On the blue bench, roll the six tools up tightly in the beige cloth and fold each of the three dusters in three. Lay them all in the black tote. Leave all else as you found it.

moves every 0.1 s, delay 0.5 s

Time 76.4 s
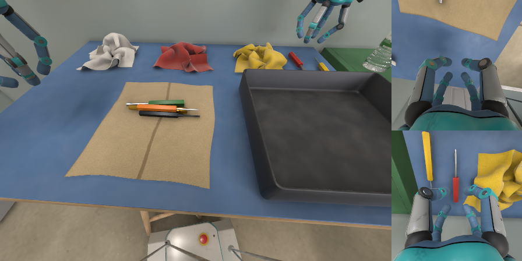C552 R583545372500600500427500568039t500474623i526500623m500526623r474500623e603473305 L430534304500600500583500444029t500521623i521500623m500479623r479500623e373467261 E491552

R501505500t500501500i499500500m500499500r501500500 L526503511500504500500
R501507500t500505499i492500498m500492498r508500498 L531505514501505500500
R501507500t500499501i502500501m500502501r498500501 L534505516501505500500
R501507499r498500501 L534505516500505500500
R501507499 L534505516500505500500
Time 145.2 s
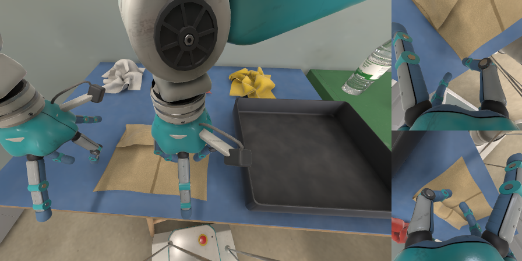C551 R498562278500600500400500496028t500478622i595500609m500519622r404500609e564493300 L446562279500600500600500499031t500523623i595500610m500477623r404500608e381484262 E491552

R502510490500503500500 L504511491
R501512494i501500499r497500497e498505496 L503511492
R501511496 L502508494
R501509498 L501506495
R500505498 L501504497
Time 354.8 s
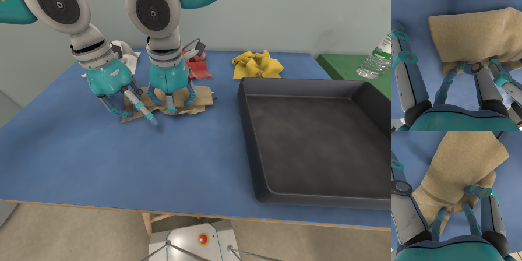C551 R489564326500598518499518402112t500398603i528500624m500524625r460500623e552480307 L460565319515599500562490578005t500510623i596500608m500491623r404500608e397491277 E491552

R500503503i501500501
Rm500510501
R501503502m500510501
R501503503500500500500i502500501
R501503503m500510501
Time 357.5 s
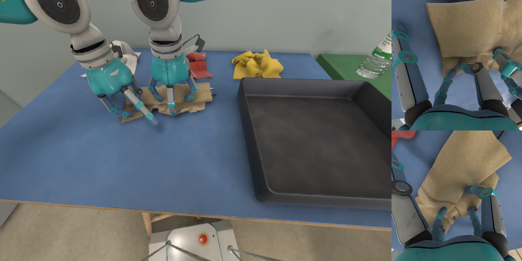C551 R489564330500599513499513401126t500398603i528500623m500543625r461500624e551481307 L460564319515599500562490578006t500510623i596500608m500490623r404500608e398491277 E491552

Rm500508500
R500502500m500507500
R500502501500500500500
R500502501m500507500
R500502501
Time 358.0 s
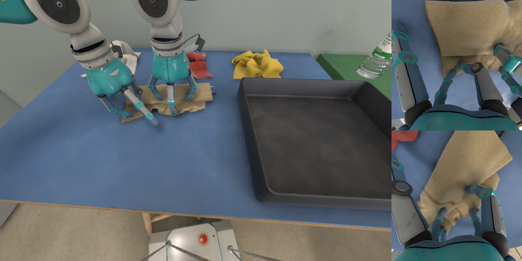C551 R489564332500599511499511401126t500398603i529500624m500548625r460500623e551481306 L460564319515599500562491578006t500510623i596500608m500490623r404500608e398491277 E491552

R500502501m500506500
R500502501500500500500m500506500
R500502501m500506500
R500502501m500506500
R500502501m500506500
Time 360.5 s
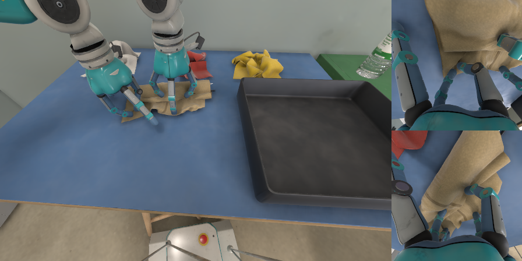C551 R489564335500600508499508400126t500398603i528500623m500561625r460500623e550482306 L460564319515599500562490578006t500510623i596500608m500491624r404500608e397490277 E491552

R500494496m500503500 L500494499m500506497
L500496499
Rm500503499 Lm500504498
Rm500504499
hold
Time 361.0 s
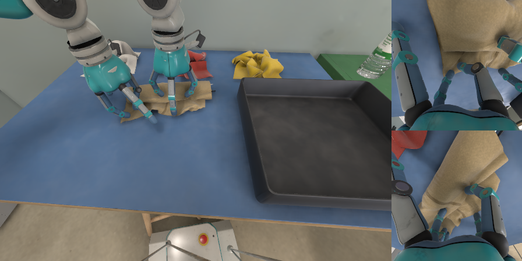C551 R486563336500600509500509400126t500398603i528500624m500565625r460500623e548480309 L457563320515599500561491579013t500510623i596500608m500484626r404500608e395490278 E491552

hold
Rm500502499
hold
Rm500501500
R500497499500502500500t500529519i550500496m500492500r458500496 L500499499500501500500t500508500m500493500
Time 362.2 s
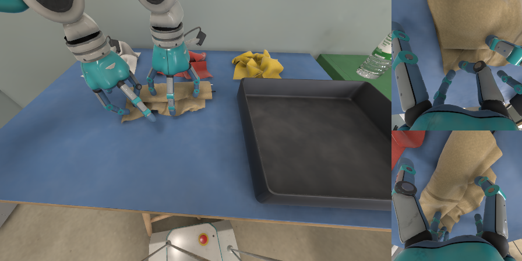C551 R486561335500600507495507400120t500429622i578500621m500562623r418500619e549479310 L457561320514599500564491577020t500518623i596500608m500484623r404500608e395489278 E491552

R504497497499516500500t500504500m500488500 L498493497501508504500
R503499497500516500500t500507500m500488500 L499494497501509505500
R504499497500516500500t500509500m500488500 L499496497501509504500
R505498496500516500500t500509500m500488500 L500496498500509502500
R505498496500516500500t500512500m500488500 L499497498500509501500
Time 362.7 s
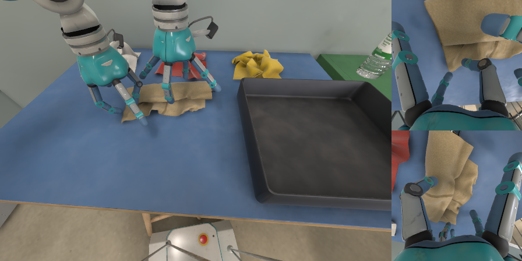C551 R489555331500600500467501406084t500449623i596500609m500546623r404500609e554477312 L456559319506600499575496566028t500521623i596500608m500479623r404500608e396485280 E491552

R505499496500516500500t500512500m500494500e505498501 L499497498500509500500
R505499497500516499500t500512500m500494500e503495501 L499497498500509500500
R505498497501516499500t500512500m500496500e504497501 L499497498500510500500
R506499496500516500500t500502499m500495498 L499498497500510500500
R506499496500516500500t500506497i499500501m500487495r502500502 L500497497500509500500
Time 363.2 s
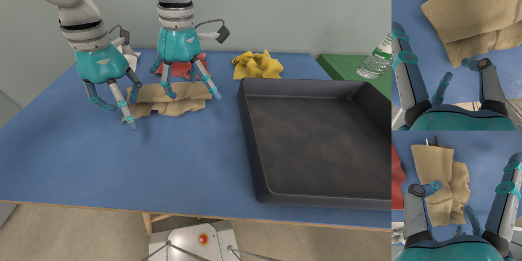C551 R491555330500600500440500420056t500460623i596500609m500529623r404500609e557477312 L455557318500600500585500552028t500521623i596500608m500479623r404500608e397483281 E491552

R505499496500516500500t500503500i500500499m500499500r500500499 L500497498500509500500
R505498496500516500500t500507499i499500501m500494498r501500501 L499498498500510500500
R505498496500516500500t500511496i497500502m500489494r503500503 L500498498500510500500
R505499497500516500500t500499500i502500498m500503501r498500498 L500497498500509500500
R505499497500516500500t500497502m500507503 L499498498500509500500
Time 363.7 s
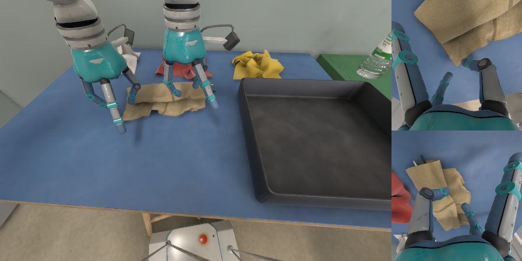C551 R495555328500600500418500443033t500474623i596500609m500521623r404500609e560476313 L454556317500600500594501535028t500521623i596500608m500479623r404500608e396482281 E491552

R505498496500516499500 L499498498500509500500
R505498496500515499500 L500498498500509500500
R505499496500514500500 L500498498500509500500
R504499497500512500500 L499498498500507500500
R503499498500509500500 L499498499500505500500
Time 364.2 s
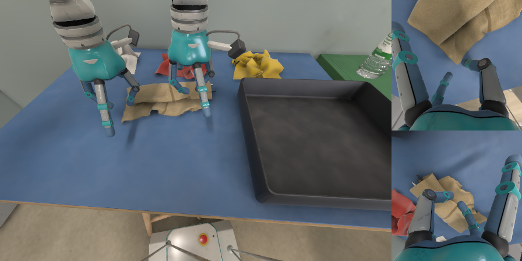C551 R497555327500600500404500470018t500482621i594500610m500513620r406500610e564476313 L454555317500600500598500518028t500521623i596500608m500479623r404500608e395481281 E491552

R502498498500506500500t500501500 L500498499500503500500
hold
hold
L500499499
hold
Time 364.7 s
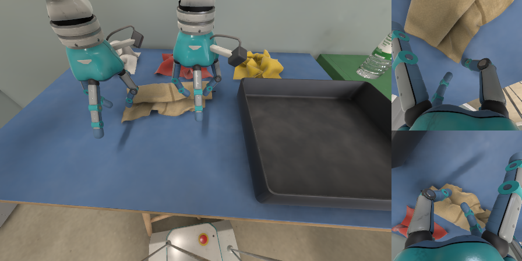C551 R500555325500600500400500498028t500479623i596500608m500520623r404500608e566477313 L454555316500600500600500501028t500521623i596500608m500479623r404500608e395480281 E491552

R500499500501501500500e499498500 Lt500498499m500503499
R500500500501505500500e499499500 L500500500500497500500t500494498i498500502m500508497r503500503
R501502501500510500500 L500502500501493500500t500499500i499500500m500503499r500500501
R502503502500514500500 L501504500501490500500m500499501
R502503503500516500500 L501504501500489500500i501500499
R502503503500517500500 L501503501500489500500i503500497r499500499
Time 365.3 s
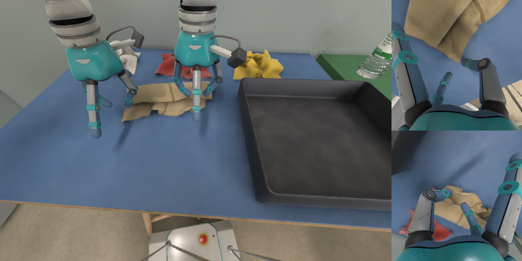C551 R500555325500600500400500501027t500480623i596500608m500520623r404500608e566476313 L454555316500600500600500501027t500521623i596500608m500479623r404500608e395480281 E491552

R501504502500517500500 L501504501500489500500i503500497
R502504502500517500500 L500504501500488500500i503500497m500499500
R502504503500517500500e499501500 L500504501500488500500
R502503503500517499500 L501504501500489500500
R501503503500517499500 L501503501500489500500
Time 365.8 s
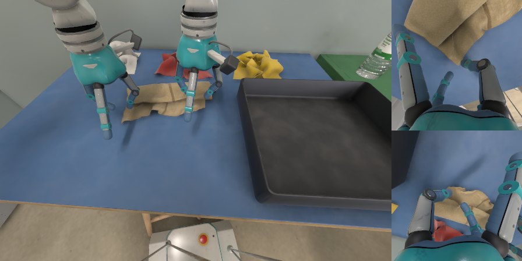C551 R501557327500600500404500527027t500480623i596500608m500520623r404500608e567478313 L454558317500600500598500518024t500519623i594500611m500481623r405500610e396482281 E491552

R501503502500517500500 L500503501501488500500
R501504502500516500500 L500504500501490500500
R502506502501513500500 L501506500500495500500
R501508501501508500500 L501508500
R501510500500503500500 L500508499
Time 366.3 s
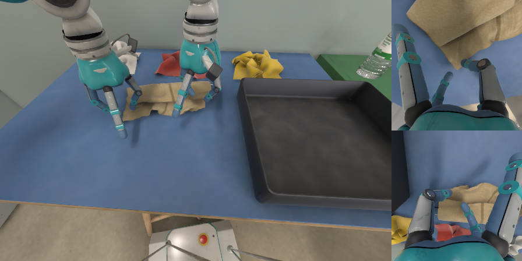C551 R502560329501600500417501557027t500480623i596500608m500520623r404500608e566480312 L454560318500600499592500540025t500519623i593500611m500480623r405500610e397485281 E491552

R500509499 L500506499
R500507499 L500504500
R500504499 L500502499
hold
R500500500 Lt500501501
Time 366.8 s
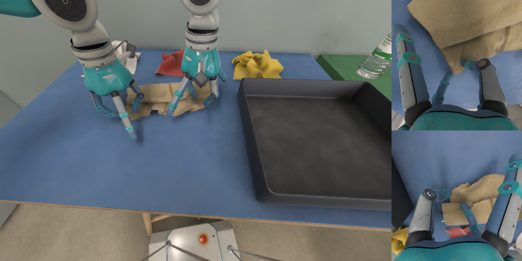C551 R502565330500600500430500572027t500480623i596500608m500520623r404500608e566483312 L454565318500600500588500548025t500519623i593500611m500480623r405500610e398488280 E491552

hold
Rm500501501 Lt500502501
Rm500502501
hold
hold
Rm500503501
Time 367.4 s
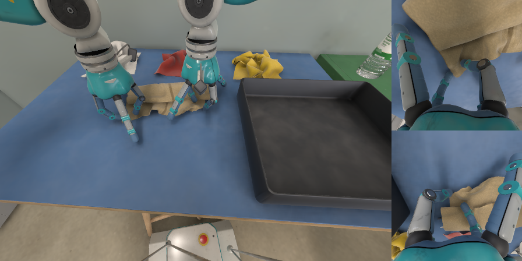C551 R505566327500600500431500572027t500480623i596500608m500519623r404500608e568484308 L457565316500600500588500547025t500519623i593500611m500480623r405500610e400487279 E491552

Rt500505500m500497501 Lt500497501i503500497m500505500
Rm500496501
Rt500505500 Lt500496500
Rt500505500m500495500 Lt500495500m500505500
Rt500505500m500495500 Lt500495500m500505500
Rt500505500m500495500 L499501499t500496500m500505500
Rt500505500m500495500 Lt500496500m500505500
Rt500505500m500494500 Lt500496500m500505500
Rt500505500m500494500 Lt500496500m500505500
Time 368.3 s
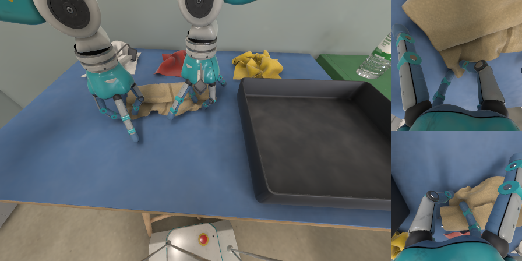C551 R505566328500600500431500572017t500485623i596500608m500516623r404500608e568484308 L457565317500600500588500547015t500514623i593500611m500485623r405500610e400487279 E491552

Rt500505500m500494500 Lt500496500m500505500
Rt500505500m500494500 Lt500496500m500506500
Rt500506499m500498499 Lt500495500m500507502
Rm500496498 Lt500500499m500508501
Rt500508495i499500501m500488494r501500501 Lt500494497m500508497
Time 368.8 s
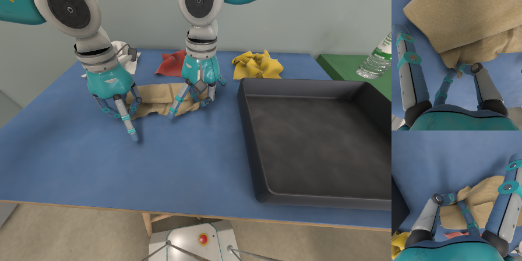C551 R505566328500600500431500572003t500493623i596500608m500509624r404500608e568484308 L457565317500600500588500547002t500508623i593500612m500492623r405500610e400487279 E491552

R500501499t500513492i495500504m500480489r505500504 Lt500487493i502500499m500516490r501500500
Rt500517489m500475484 Lt500482490i499500501m500522484r503500503
Rt500517489i495500504m500475484r505500504 Lt500481489i496500503m500525483r506500504
Ri495500504r505500504 Li494500504r505500504
Ri495500504r505500504 Li494500504r505500504
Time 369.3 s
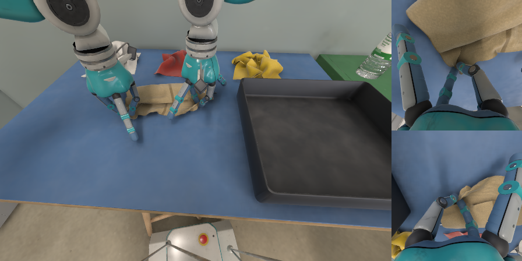C551 R505566328500600501431500572000t500495625i596500608m500509625r404500608e568484308 L457564317499600500588500547000t500509625i593500612m500496627r405500610e400487280 E491552

Ri494500504r506500504 Li494500504r506500504
Ri494500504r506500504 Li494500504r504500503
Ri494500504r506500504 Li494500503
Ri494500503r506500503 Li494500503r502500501
Ri494500503r506500503 Li495500503r501500500
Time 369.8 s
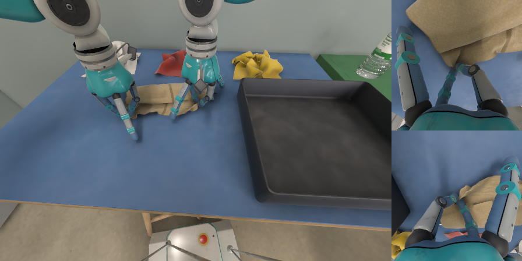C551 R505566328500600501431500572000t500495624i589500614m500508625r411500614e568484308 L457564317499600500588500547000t500507624i588500615m500495626r411500615e400487280 E491552

Li495500503
Ri495500502r505500502 Lr502500501
Li498500501r505500503
hold
hold
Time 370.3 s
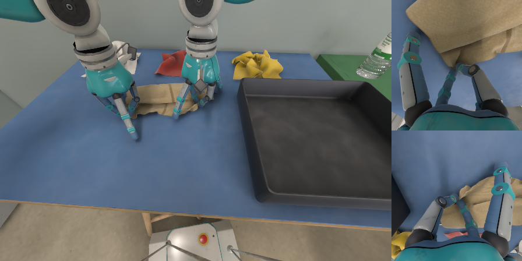C551 R505566328500600501431500572000t500495624i579500620m500508625r420500620e568484308 L457564317499600500588500547000t500507624i579500620m500495626r417500618e400487280 E491552

R501498497 L499501497
R502495494 L498499495
R502494489500499500500 L497496490
R502495484500498500500 L496495486500501500500e491494497
R501496482500498500500 L497496485500502499500
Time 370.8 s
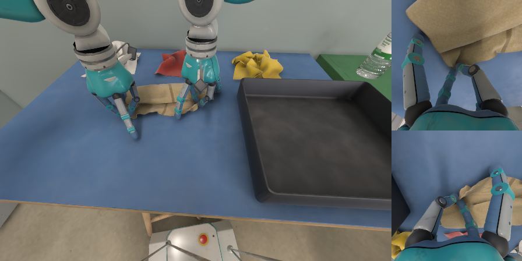C551 R505566328500600501431500572000t500495624i575500622m500508625r424500621e568484308 L457564317499600500588500547000t500507624i576500622m500495626r421500621e400487280 E491552

R502498482500498500500 L497497484500502499500
R502499482500498500500 L497498483500502500500
R501499482500498500500 L497499484
R501499482500497500500 L498499484500502500500
R502499482500497500500 L498499483
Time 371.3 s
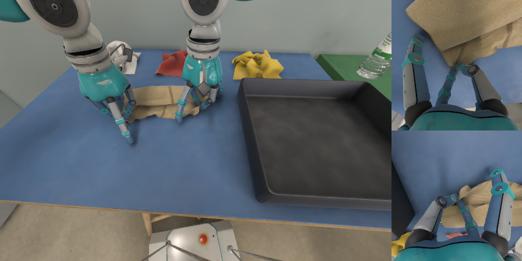C551 R503565323500600500428500570000t500495624i575500622m500508625r425500621e568483312 L453564313500600500589500546000t500507624i576500622m500494627r422500621e395486279 E491552

R502498482500498500500e500498501 L497499483500502500500
R501498482500498500500 L497499484500502500500
R501499482500497500500 L497498484500502500500
R501499482 L498498484500502500500
R501499482500498499500 L499499484
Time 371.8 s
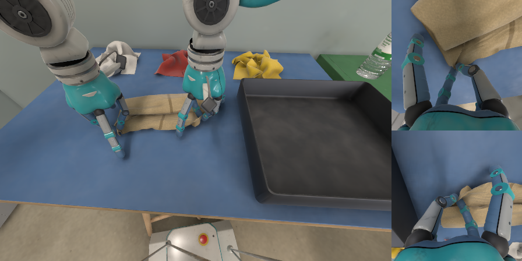C551 R504565314500600500425500566000t500495624i575500622m500508625r425500621e570484311 L452564305500600500590500544000t500507624i576500622m500494627r422500621e390486276 E491552

R501499482500497499500 L498499483499501501500
R500499482 L498499483499502501500
R500499482500498500500 L498499484500502500500
R501499481500497500500 L498499484
R501499482 L499499484500501500500
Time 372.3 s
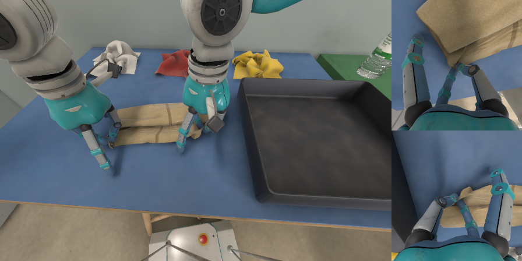C551 R504565305500600500423500563000t500495624i575500622m500508625r425500621e570484312 L451564296500600500592499540000t500507624i576500622m500494627r422500621e386486274 E491552

R501499482500498500500 L499499484500502500500
R501499482500498500500 L498499484500502500500
R500499484500498500500 L498499485
R500499485500498500500 L498499486500501500500
R501499488500498500500 L498499489
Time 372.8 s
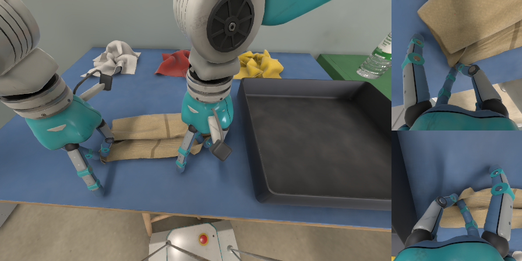C551 R504565295500600500420500560000t500495624i575500622m500508625r425500621e569485311 L450564288500600500593500537000t500507624i576500622m500494627r422500621e384487272 E491552

R501499492 L499499493
R501499496 L499499496
hold
hold
hold
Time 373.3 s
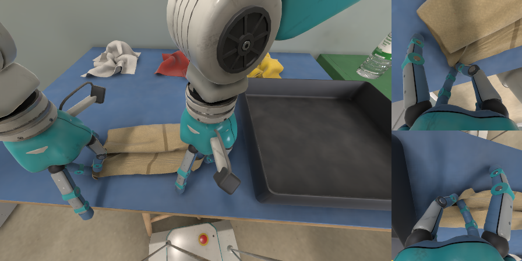C551 R506564284500600500418500558000t500495624i575500622m500508625r425500621e570486307 L452563279501600500594499534000t500507624i576500622m500494627r422500621e384487268 E491552

R501500499
L499500499
R501501499 L499501499
R501501498 L500502499
R501501498 L500502499
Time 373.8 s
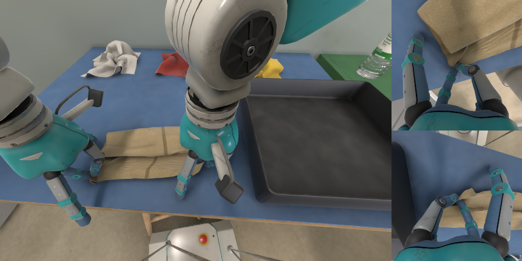C551 R506564283500600500418500557000t500495624i575500622m500508625r425500621e569486307 L452563277501600500594500534000t500507624i576500622m500494627r422500621e384487268 E491552

L499501499500500501500
R501500500
hold
L499500500500500500500
hold
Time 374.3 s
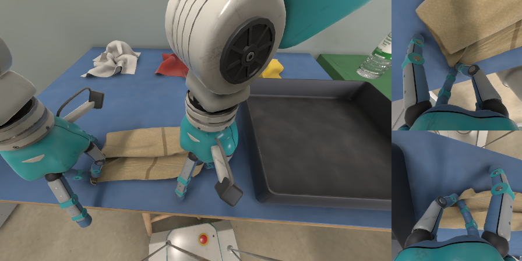C551 R506565283500600500418500557000t500495624i575500622m500508625r425500621e569487307 L452564277501600500594499534000t500507624i576500622m500494627r422500621e384488268 E491552

Rm500476484 Lt500483490
Rt500510493i505500498m500483489r495500498 Lt500489493i505500497m500517488r495500497
Rt500497497i511500494m500498495r487500493 Lt500501497i511500494m500501495r490500494
Rt500488498i516500491m500508498r483500490 Lt500510499i516500490m500489497r484500489
Rt500487499m500510499r486500491 Lt500511499i514500490m500487497
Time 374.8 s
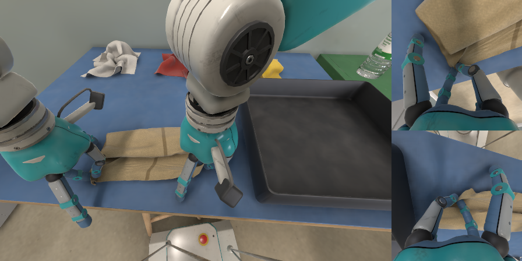C551 R506565283500600500418500557000t500495624i575500622m500508625r425500621e569487307 L452564277500600500594500533000t500507624i576500622m500494627r422500621e384488268 E491552

Ri510500492m500510501r490500493 L500499499t500511500i510500492m500486499r491500492
Rt500496501i506500495m500505501 Lt500504500i504500497m500493500
Li503500497
Rr499500499 Lt500499500i503500497m500500501
Ri501500499 Lr499500500
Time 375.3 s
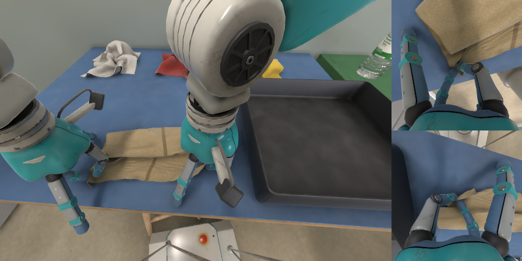C551 R506565283500600500418500557017t500484622i591500613m500515622r408500612e569487307 L452564277500600500594500533016t500516623i592500612m500486623r407500612e384488268 E491552

Rr498500498 Lt500499500r500500501
Lr500500501
hold
hold
R500496499 L500496500r499500499
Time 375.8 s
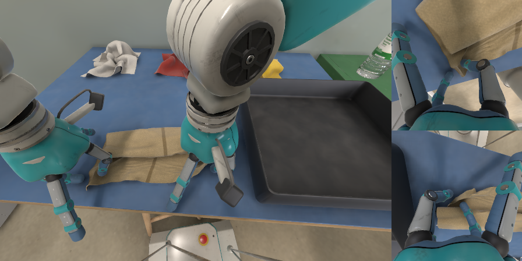C551 R506565283500600500418500558023t500482623i596500609m500518623r405500610e569487307 L452564277500600500594500534023t500518623i595500609m500482623r404500608e384488268 E491552

R501493499 L500493500
R501489499 L500490499
R501486498e499490503 L500489499e499491502
R500486499 L500488499
R500488499 L500489499
